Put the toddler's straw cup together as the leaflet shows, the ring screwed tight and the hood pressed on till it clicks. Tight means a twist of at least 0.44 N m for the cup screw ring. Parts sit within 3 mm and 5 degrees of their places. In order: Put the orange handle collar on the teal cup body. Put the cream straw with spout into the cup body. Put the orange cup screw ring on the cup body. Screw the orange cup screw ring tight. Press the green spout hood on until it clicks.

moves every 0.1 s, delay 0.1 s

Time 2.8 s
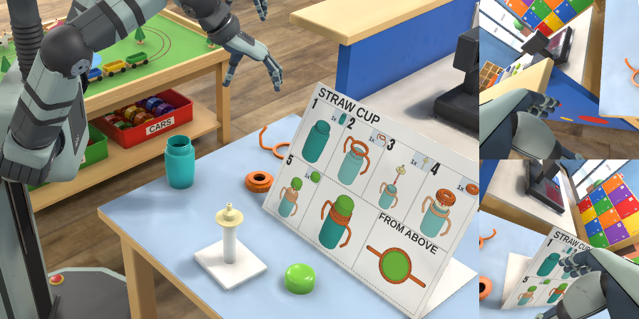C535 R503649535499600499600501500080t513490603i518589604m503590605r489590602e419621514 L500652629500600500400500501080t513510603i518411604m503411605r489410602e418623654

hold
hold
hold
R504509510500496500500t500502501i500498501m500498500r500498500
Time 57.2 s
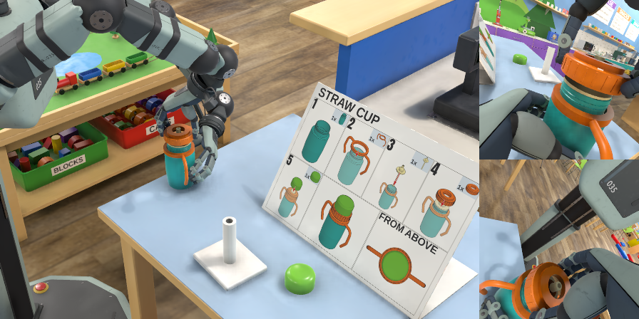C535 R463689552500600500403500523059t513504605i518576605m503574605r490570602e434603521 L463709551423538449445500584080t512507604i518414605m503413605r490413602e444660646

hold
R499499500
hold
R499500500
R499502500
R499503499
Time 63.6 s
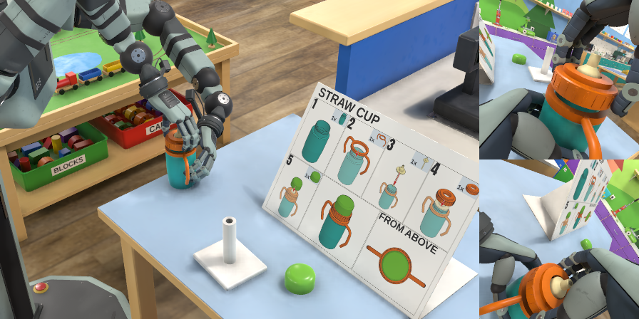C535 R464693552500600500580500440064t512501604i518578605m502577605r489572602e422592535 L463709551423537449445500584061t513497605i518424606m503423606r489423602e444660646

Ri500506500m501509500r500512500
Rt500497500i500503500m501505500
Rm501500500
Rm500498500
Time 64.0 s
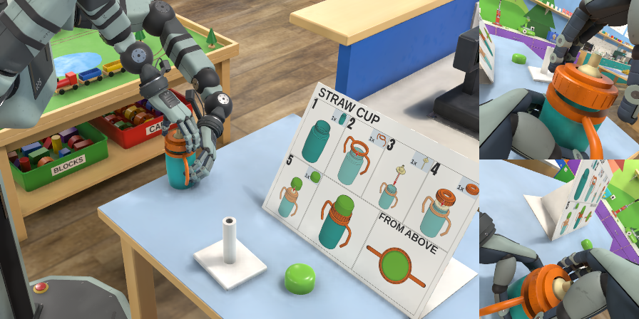C535 R464693552500600500580500440078t513494604i518584605m504586605r489585602e422592535 L463709551423537449445500584061t513497605i518424606m503423606r489423602e444660646

R499500500500492500500
R499500501500473501500r500499500
R499500501500457501500
R498500499500451500500
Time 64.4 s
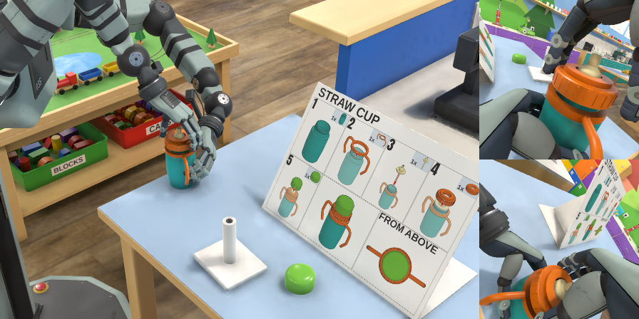C535 R464693553499600500596501472077t512494604i518584605m503584605r489585602e422589528 L463709551423537449445500584061t513497605i518424606m503423606r489423602e444660646

R498500498500450500500
R498500498500452500500e500500443 Li499508500r501504501
R499500498501453500500e494498457
R499498499501453500500
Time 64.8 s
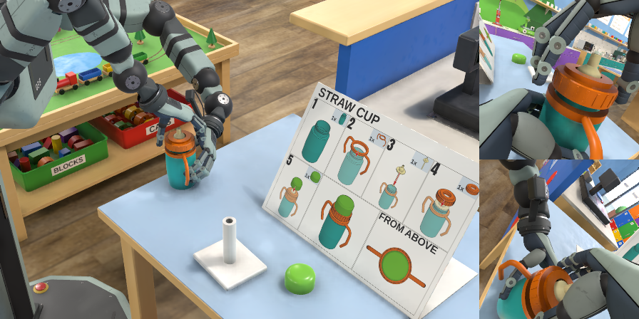C535 R463694553499600500591501542077t512494604i518584605m503584605r489584602e421588506 L463709551423538449445500584061t513497605i517424606m503423606r490423602e444660646

R499498500500452500500 Lr501503500
R499500498500450500500
R499500498500449500500
R499499499500450500500
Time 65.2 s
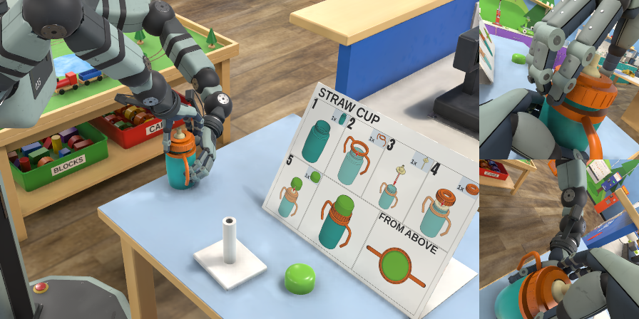C535 R463693552500600500540500592077t512494604i518584605m503584605r489584602e423595491 L463709551423538449445500584061t513497605i517423606m503423606r490423602e444660646

R499499499500450500500
R499500499500450500500
R499500500500450501500
R499500500500450501500
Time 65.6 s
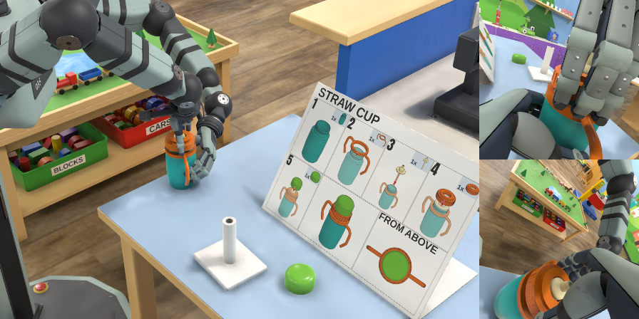C535 R463693552500600500467500595077t512494604i518584605m503584605r489584602e430600497 L463709551423538449445500584061t513497605i517423606m503423606r490423602e444660646

R499500500500450500500
R499499500499450500500
R499499500499455500500
R499499500500473500500
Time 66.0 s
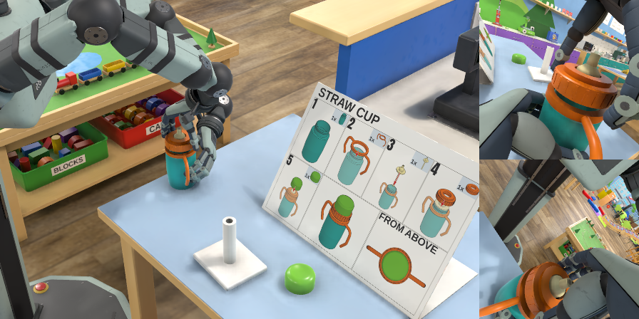C535 R464693552500600500413500550077t512494604i518584605m503584605r489584602e435604514 L463709551423538449445500584061t513497605i517423606m503423606r490423602e444660646

R498499500500491500500
hold
Lt499480499m501505500r500503500
R499500499
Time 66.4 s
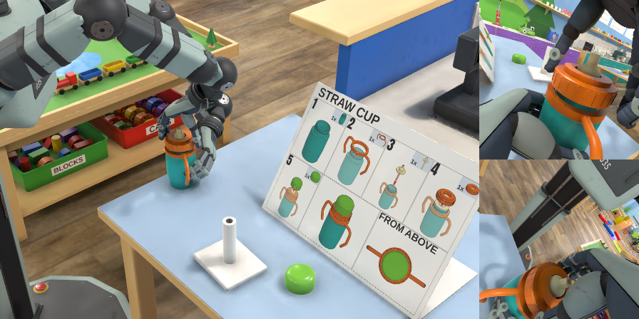C535 R464693552500600500409500542077t512494604i518584605m503584605r489584602e435604516 L463709551423538449445500584061t513497605i517423606m503423606r490423602e444660646

hold
R499500500
R499500500
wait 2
Rt500501500i500499500m500499500r500501500
Rt500504500i500496500m500496500r500497500
Rt500505500i500495500m500494500r500496500
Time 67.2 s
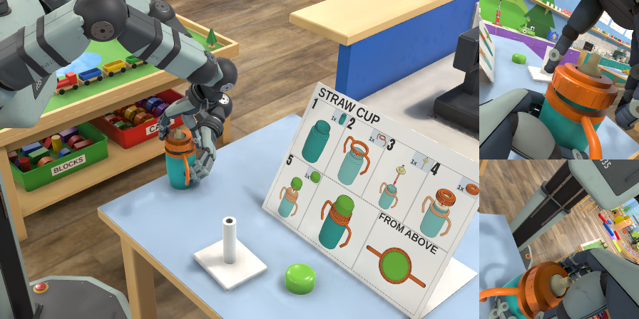C535 R464693552500600500410500543074t513496605i518583605m503583605r489584602e436605516 L463709551423538449445500584061t512497605i517423606m503423606r490422602e444660646

Rt500505500i500495500m500494500r500496500
Rt500505500i500495500m500495500r500496500
Rt500505500i500495500m500495500r500496500
Rt500505500i500495500m500495500r500496500
Ri500498500m500499500r500495500
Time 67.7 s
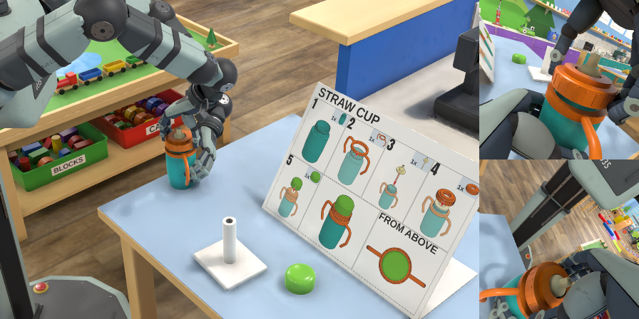C535 R464693552500600500410500543062t513501604i518576605m503576605r489577602e436605516 L463709551423538449445500584061t512496605i517423606m503422606r490422602e444660646

Rt500512500i500494500m500498500r500494500
Rt501519500i500490501m500496500
Rt501520500i500489501m500494500
R499500499500513500500t501520499i499487500m500492500r500498500
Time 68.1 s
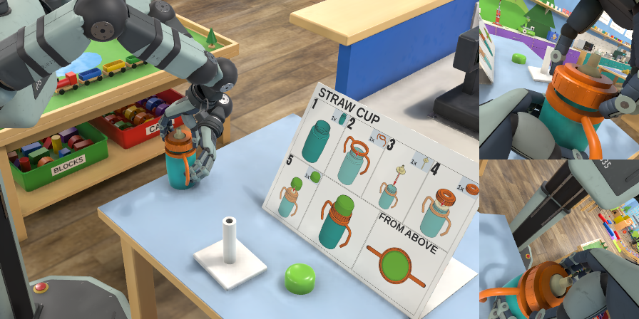C535 R464693552500600500410500543060t513504605i518576606m503576605r490572602e436605516 L463709551423538449445500584061t512496605i517423606m503422606r490422602e444660646

R498500499500534500500r500498500
R498500499500548500500m500492499
R498500499501553500500
R498500499501553500500
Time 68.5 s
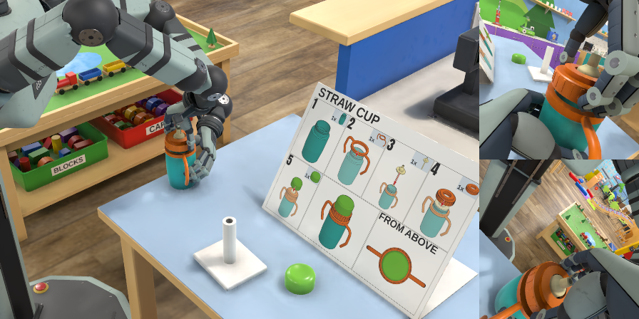C535 R464693552499600500452500588059t511503605i518575605m503575605r490570602e432601501 L463709551422538449445500584061t512497605i517423606m503423606r490422602e444660646

R499500500500552499500e483492468
R499500501500553499500
R498500500501553500500
R498500501501552500500t504521499m501494500
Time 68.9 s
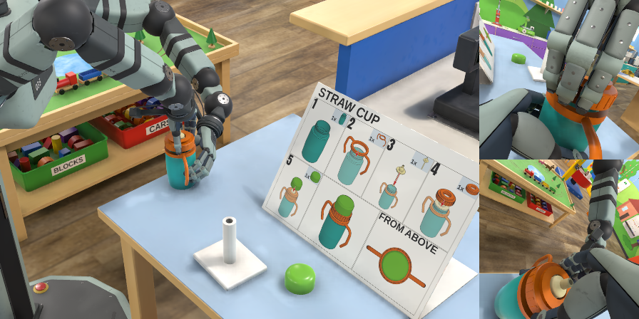C535 R463693552499600500527500596059t511503604i518575605m503575605r490570602e424596490 L463709551422538449445500584061t512497605i517423606m503423606r490422602e444660646

R499500501500552500500
R499500502500550499500 Lt501480499i500509500m500505499
R499501502500548499500e500485541
R498501503500546500500e505493544
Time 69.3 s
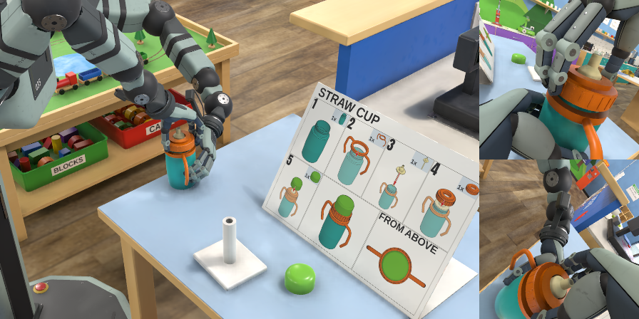C535 R463694552500600500585500553059t511503605i518575605m503575605r490570602e421589501 L463709551422538449445500584061t512497605i518424605m503423605r490422602e444660646

R499501502500547500500t506521499i499489500m500493499e511503543
R499501502500548500500e515511545
R499501502500550500500e510511554
R498501503500553499500
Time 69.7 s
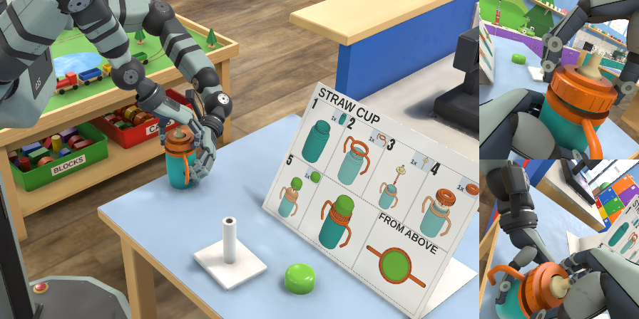C535 R464694552499600501599501485059t512503605i517575605m503575605r490570602e425591519 L463709551422538449445500584061t512497605i518424605m503423605r490423602e444660646

R498501503499554499500
R498501503499548500500
R498501501500530500500 Lt503480499m499505500
hold
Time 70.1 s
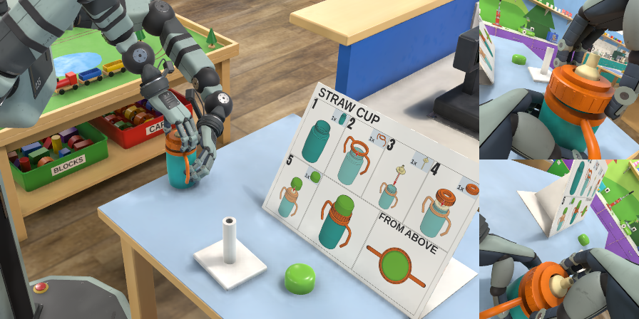C535 R464693552501600500570499429059t513504605i517576605m503575605r490570602e425595536 L463709551422537449445501584061t512497605i518424605m503423605r490423602e444660646

R498501500
R498501501500500501500
hold
Rt502514500i500491500m500495500
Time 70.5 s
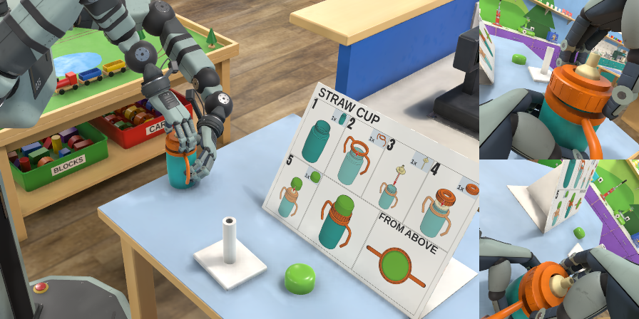C535 R464693552501600500569499428059t513504605i517576605m503575605r490570602e425596536 L463709551423538449445500584061t513497605i518424605m503423605r490423602e444660646

Rt501504500i500497500m500499500
Rt500499500i500501500m500501500
Rr500501500
Rt501499500r500502500
Rt501499500i500501500m500501500r500502500
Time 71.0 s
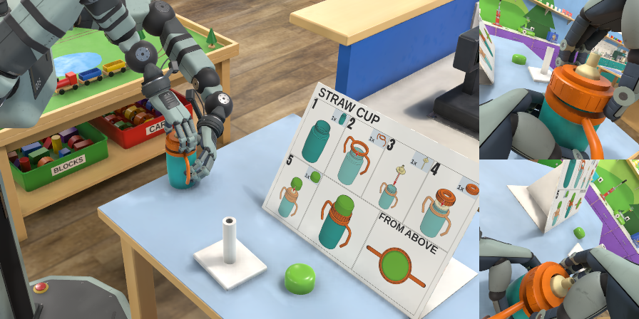C535 R464694552501600500569499428063t512502605i517578605m502578605r489571602e425596537 L463709551423538449445500584061t513497605i518424605m503423605r490423602e444660646

Rt500497500i500503500m500503500r500504500
Rt500493500i500506500m501507500r500509500
Ri501507500m501507500r500511500
Ri501503500m501504500r500509500
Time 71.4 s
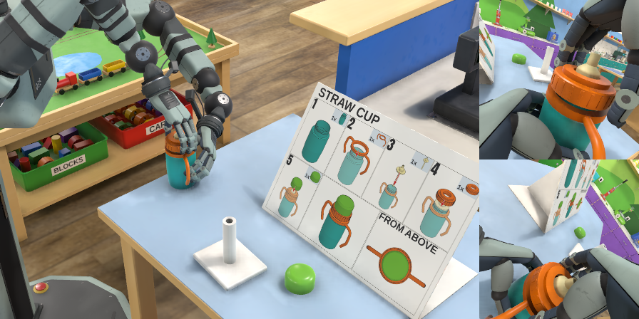C535 R464694553500600500569500428076t513496605i517585605m503584605r489580603e425596537 L463710551423537449445500584061t514497605i517424605m503423605r490423602e444660646

R499500499500495500500i500499500m501500500 Lt500480499m501505500
R499499501500478501500m500499500e501495484
R499498502500461501500
R499498500500453501500
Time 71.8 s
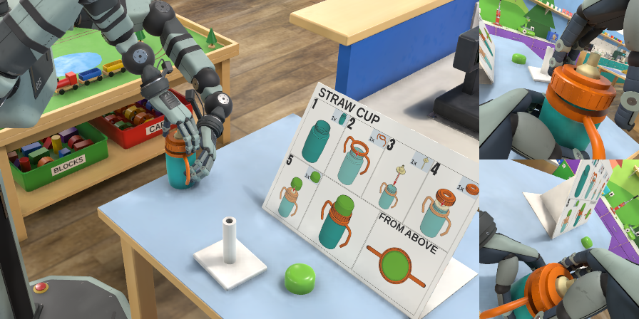C535 R464694554499600500588501452077t513495605i517584605m503585605r489584603e425593531 L463710551423537449445500584061t513497605i518423605m503423605r490423602e444660646

R498499498500452500500
R498500498501453500500
R499500498501453500500e502505436
R499500498500453500500e494502447 Lt499481499i500509501
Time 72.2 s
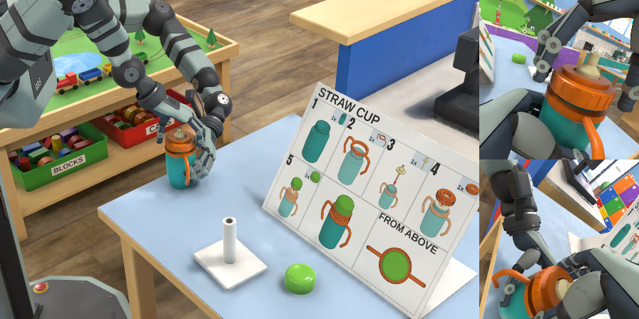C535 R463694553499600500598501520077t513495605i517584605m503585605r489584603e425592508 L463709551423538449445500584061t513497605i518423605m503423605r490423602e444660646

R499499498500452500500e491501457
R498498499500451500500
R499498499501450500500
R499500498501450501500
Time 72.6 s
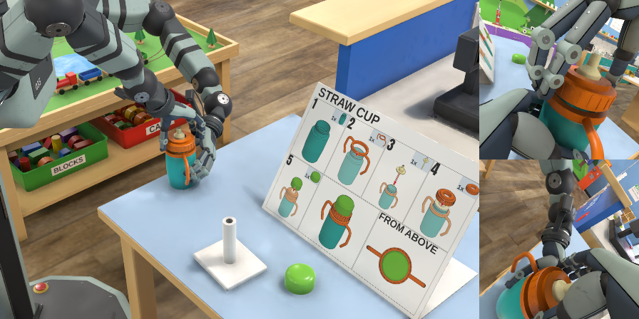C535 R463693553499600500561501579077t513495605i517584605m503585605r489584603e423595490 L463709551423538449445500584061t512497605i518423606m503423605r490422602e444660646

R500500498500451501500
R499500499500451500500
R499500500500452500500
R499500500500451500500
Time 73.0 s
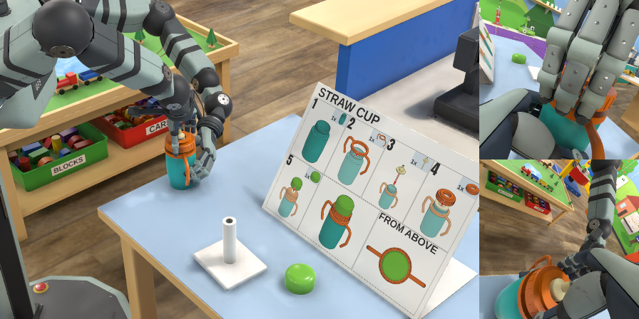C535 R463694552499600500493500600077t513495605i517584605m503585605r489584603e427600491 L463709551423538449445500584061t512497605i518423606m503423605r490422602e444660646

R499499500500451500500
R499499500500451500500
R499499500500455500500
R499500500500472501500
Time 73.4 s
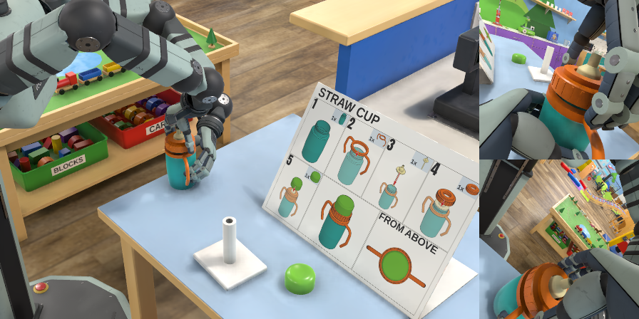C535 R464694552500600500430500571077t513495605i517584605m503585605r489584603e434603505 L463710551422538449445500584061t512497605i518423606m503423605r490422602e444660646

R498500500
R498499499500499500500
hold
Rt500502500i500498500m500498500 Lt501476498i500512501m500507500r500504500
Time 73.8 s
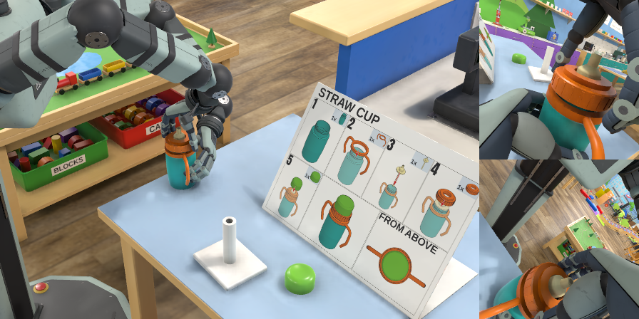C535 R463694552499600500424499565077t513495605i517584605m503585605r489584603e435604508 L463709551423538449445500584061t512497605i518423606m503423605r490422602e444660646

Rt500505500i500495500m500495500r500496500 Lt502463493i500520499m500511499r500506500
Ri500495500m500495500 Lt503460491i500522499m500512499r500507500
Rt500504500i500495500m500495500 Lt503459490i499523498m500513498
Rt500504500i500495500m500495500r500496500 Lr500507500
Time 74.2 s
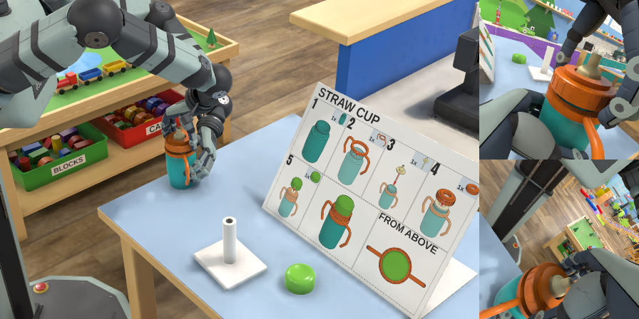C535 R464694552499600500424499565066t513499605i517578605m503579605r489581603e435604508 L463710551423538449445500584059t513496605i518424606m503423605r489423602e444660646

Rt499500500i500495500m500495500
Ri501500500m500495500r500496500 Li500522498
Rt500499500m500495500r500496500
Rm500495500r500496500
Rt500509501i500495500m500498500r500495500
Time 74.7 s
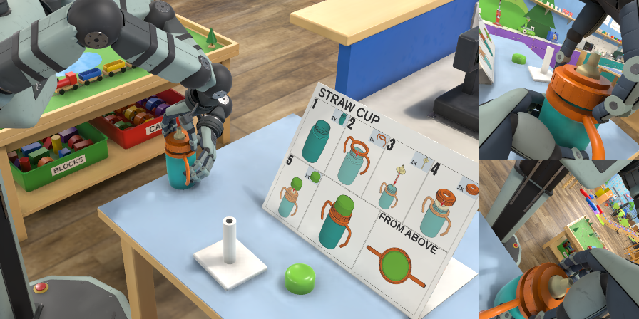C535 R464694552499600500424499565064t513498604i518577605m503573605r490575603e435604508 L463710551423538449445500584059t513496605i518424605m503423605r489423602e444660646

Rt501525500i499486500m500495500r500495500
Rt502540495i499478498m500490498
R499500500500503500500t502542493i499477498m500488498
R499500500500520500500t502541492i500476497m500486497r500498500
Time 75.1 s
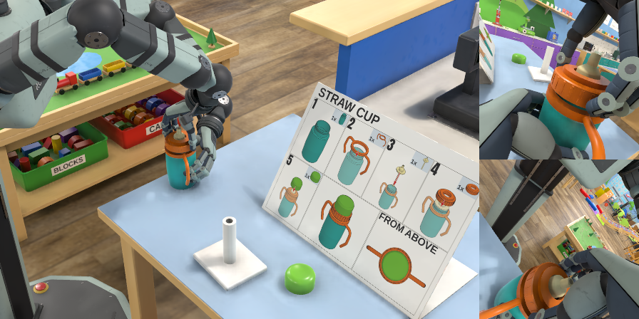C535 R464694552499600500424499565059t513502605i518575605m503573605r490570603e435604507 L463710551423538449445500584059t513496605i518424605m503423605r489423602e444660646

R499500500500538500500i500475497
R499500499500548499500
R499500499501550499500
R499500500501549499500e485496469
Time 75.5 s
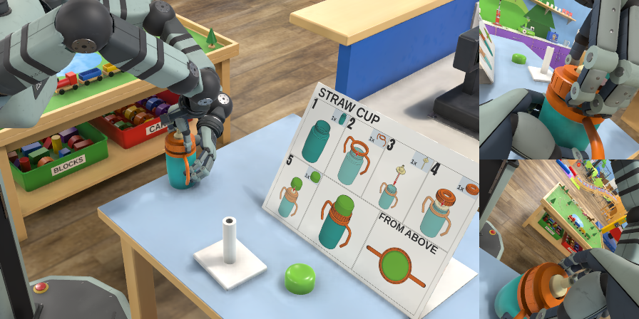C535 R464694552500600500471500596058t511503605i519575605m503574605r490568603e429600493 L463710551422538449445500584059t513496605i518424605m503424605r489423602e444660646

R499500500501548500500
R500500500501550500500
R500500501501550499500
R500500501500550499500t506540492 Lt502459490m501512499r501507501
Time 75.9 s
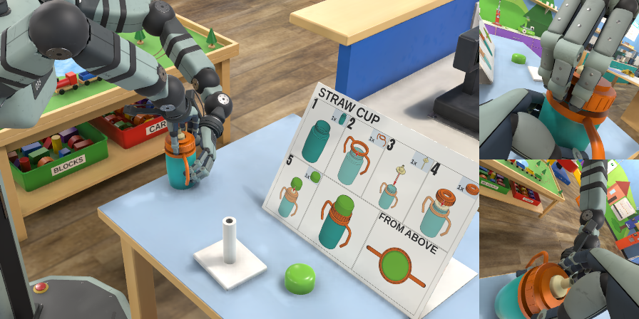C535 R464694552500600501542500591058t510503605i519574605m503574605r490568603e423597488 L463710551422538449445500584059t513496604i518424605m503424605r489423602e444660646

R499500501500549499500
R499500501500548499500e504489539
R499500501501547499500e511500538
R500500501501540499500e511502540 Lr500506500
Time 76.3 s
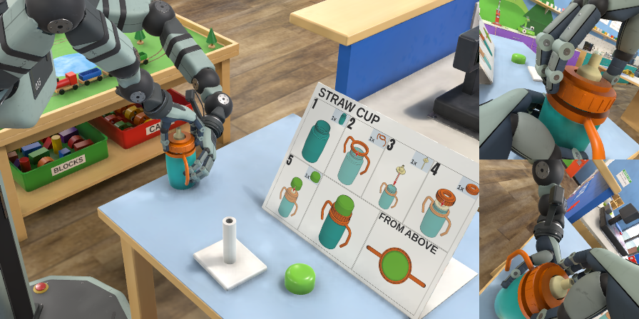C535 R464694552500600500591500541058t511503605i519574605m503574605r490568603e424592501 L463709551422538449445500584059t512496604i518424605m504423605r490423603e444660646

R500500501500532499500
R500500501500528499500e503500541
R499500501500527499500t507540492i498476497
R499500501500527500500e503505533
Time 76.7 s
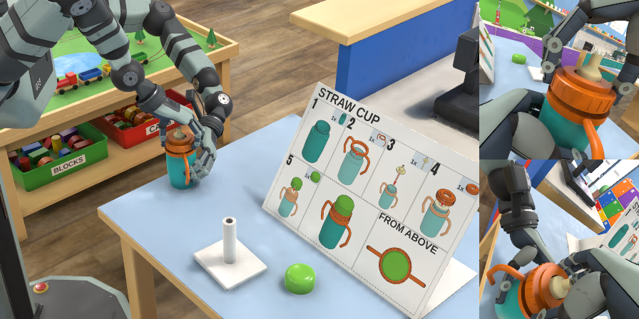C535 R464694552501600500600499495058t511503605i518574605m503574605r490568603e425591518 L463709551423538449445500584059t512496604i518424605m504423605r490423602e444660646

R499500501500527500500
R499501500500527499500
R499501500500526499500
R499499499500499500500t512540492r500494499 L499499500500500500500
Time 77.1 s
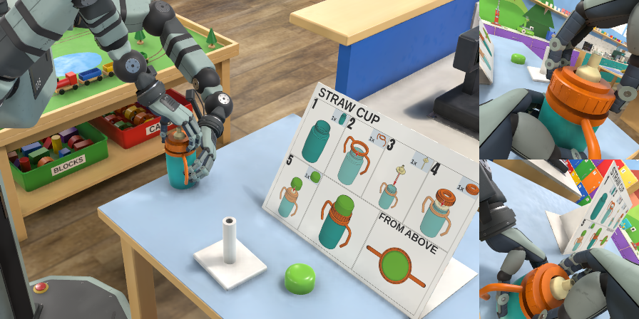C535 R464694552502600500591498458058t507503604i518574605m504574605r490569603e425593529 L463709551422537450446500584059t511496604i519424605m504423605r490422602e445660646

R499499499 Lt505459490i498522498
Rt514540492r500496499 L499500498
Rt510541492i499476497r500503500
hold
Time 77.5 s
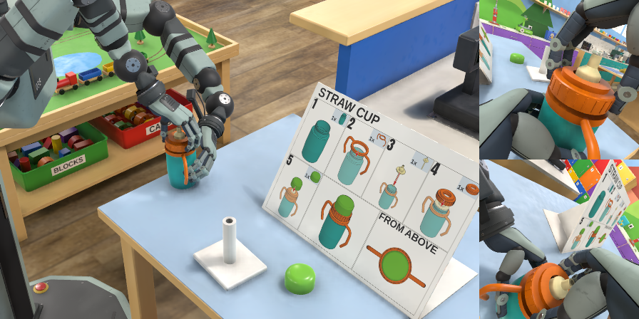C535 R464694552501600500593499464058t512503605i518574605m503574605r489566602e425592526 L463709551422538451447500585059t511496604i518424605m504423605r490422602e445660646

Rr500501500 Lt506459490m499513498
R499500500500506500500t509540492r500495499
R499500499500512500500
R498500500500512499500r500498500
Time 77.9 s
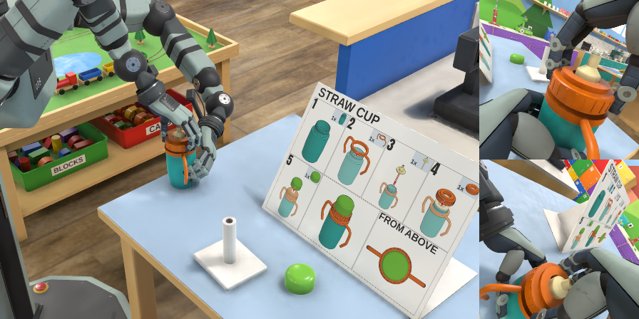C535 R464694552501600500592499460058t510503605i518574605m504574605r489567602e425593528 L463709551422537451447500585059t511496604i518424605m503423605r490422602e445660646

R498500500500507499500t513541492r500501500
Rr500499500 Lt507459490
Rt515540492r501496500
Rt514536494i498478497m499486498
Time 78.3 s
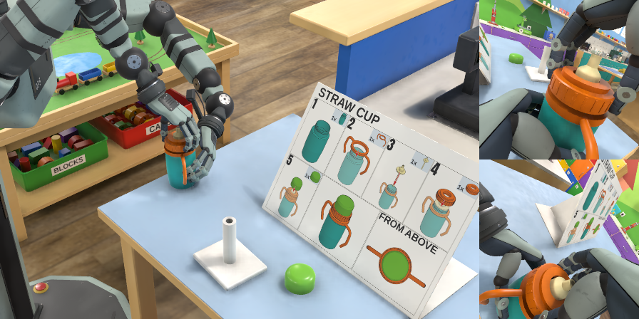C535 R464694552502600500589499454058t508503605i519574605m504574605r489568602e425593530 L463709551421537451447500585059t511496604i518425605m503423605r490422602e445660645

Rt507517500i499490500m499494500r500499500
Rt499500500i500501500m500501500r500501500
Rt500499500
Rr500501500
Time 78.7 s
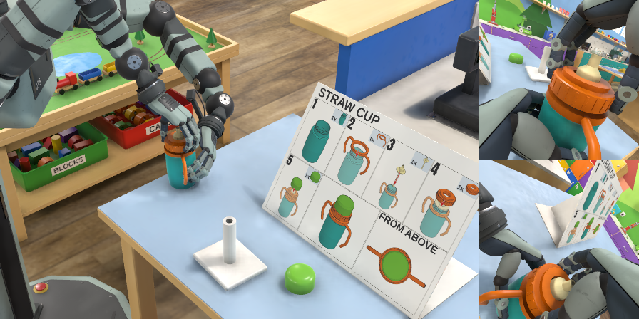C535 R464694552502600500589499454061t506501604i519575605m504576605r489569602e425593530 L463709551421537451447500585059t513496604i518424605m503423605r490423602e445660646

Rt502500500i500501500m499500500r500501500
Rt501499500i500502500m500501500r500502500
Rt502494500i499507500m500506500r500506500
R499499499t503494500i499507500m499507500r500511499
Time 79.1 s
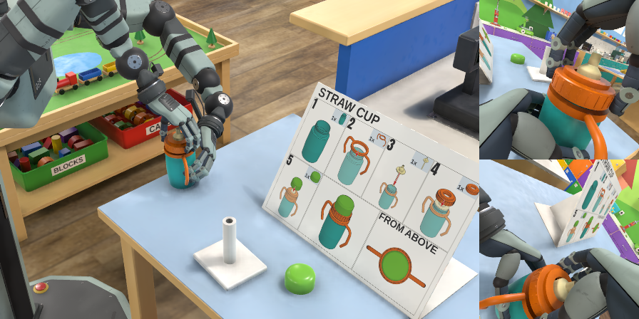C535 R464694552502600500588498453065t507500604i519578605m504578605r489572602e425593530 L463709551422538450446500584059t515496604i517424605m502424605r489424602e445660646

Rt504497500i499504500m499506500r501512499
Rm499502500r501508500
R499490499t502500500m500499500r500502500 Lt500459490m501511499r501506500
R499477499i499500500
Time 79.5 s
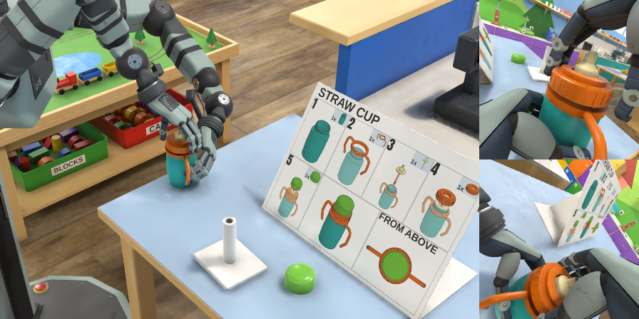C535 R464694552502600500588499452075t511496604i518583605m503585605r490585602e424592530 L463709551422537450446500584059t516496604i517424605m502424605r489424602e445660646

R500466498500499500500t501500500r500499500
R501461495500498500500
R509464484500496500500 Lt499459490m501512499
R520472470500494501500e494492457
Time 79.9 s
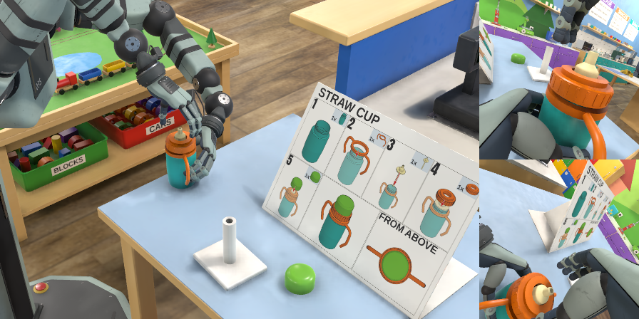C535 R465679551502600500589498454075t512496604i517583605m504583605r490584602e417584521 L463709551422537450446500584059t515496604i517424605m502424605r489424602e445660646

R528483459500493501500
R531493454500493500500
R531499454500493500500
R530502456500492500500
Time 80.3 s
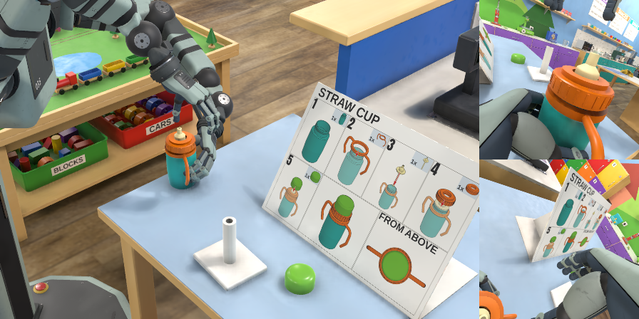C535 R477673533501600500593499463075t512496604i517583605m504583605r490584602e417585501 L463709551422537450446500584059t513496604i517424605m503423605r490423602e445660646

R530504456500492499500
R530506456500493499500
R531508455500493500500
R530509457499493500500
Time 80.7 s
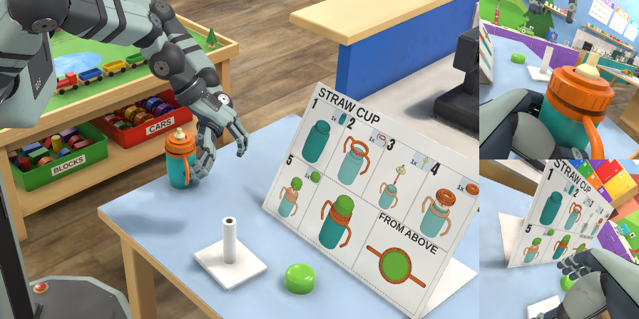C535 R490676515500600501597500474075t512496604i517583605m504583605r490584602e418592486 L463709551422537450446500584059t513496604i517424605m503423605r490423602e445660646

R530510457499492500500
R529511458500492500500
R529513457500493499500 Lt500459490
R529515458500493499500
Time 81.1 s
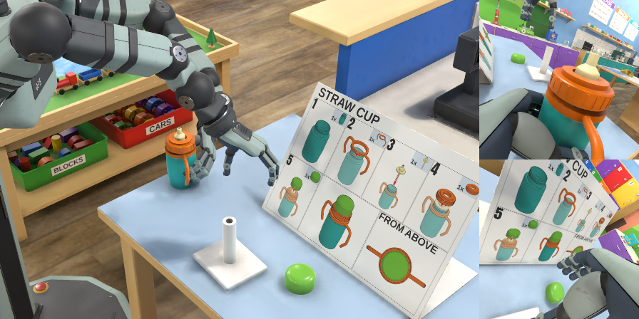C535 R504681496499600500599501485075t512496604i517583605m504583605r490584602e421601478 L463709551422537450446500584059t513496604i517424605m503423605r490423602e445660646

R529518459500492500500
R528520461500492500500
R526524463500493499500
R523528468500493499500
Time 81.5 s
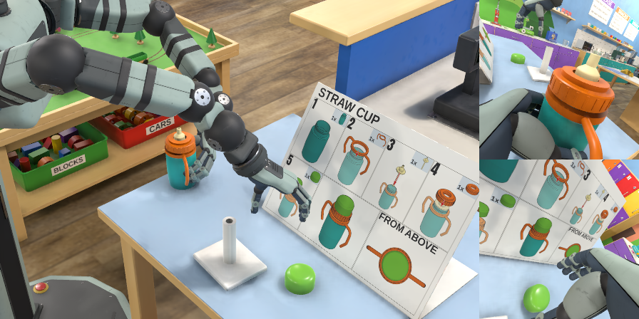C535 R517690478499600501600501496075t512496604i517583605m504583605r490584602e428614476 L463709551422537450446500584059t512495604i517424605m503423605r490423602e445660646

R516528477499494499500
R508525487499496499500
R503515495500498499500
R500505500
